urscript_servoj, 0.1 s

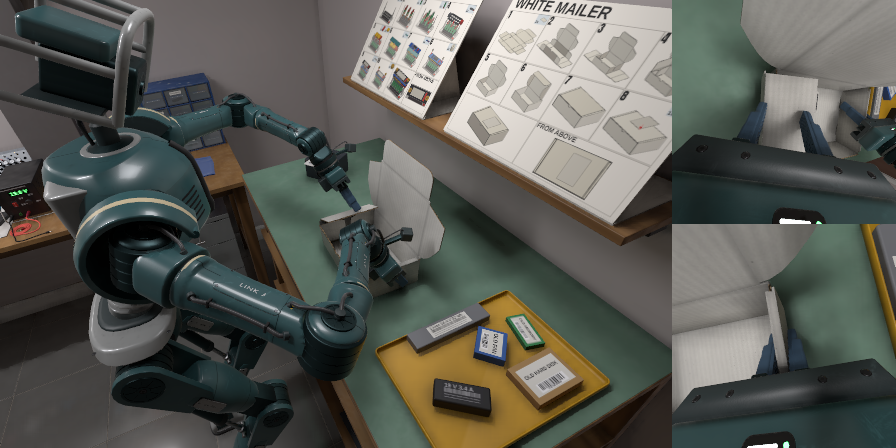R joints 70 47 -90 106 43 -66 70, 531 -191 28, 52 0 -85, 0 -100 0, 12. L joints 84 36 -93 102 71 -56 67, 521 48 109, 36 -38 -85, -15 -92 35, 47. Torso joints 366. Base. Camera 177 -742 703, 27 75 -61, 92 -39 -8
servoj([1.2229, 0.8122, -1.5761, 1.8527, 0.7426, -1.1575, 1.2214]) # right
rq_move(227) # right
servoj([1.4727, 0.6246, -1.6229, 1.7862, 1.2467, -0.9696, 1.1620]) # left
rq_move(146) # left
set_torso([0.366])
set_base([0.000, 0.000, 0.0000])

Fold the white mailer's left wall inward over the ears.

servoj([1.2138, 0.8157, -1.5807, 1.8480, 0.7299, -1.1409, 1.2207]) # right
rq_move(228) # right
servoj([1.4375, 0.6133, -1.6470, 1.8061, 1.0644, -0.9258, 1.2454]) # left
rq_move(126) # left
set_base([0.000, 0.000, -0.0004])
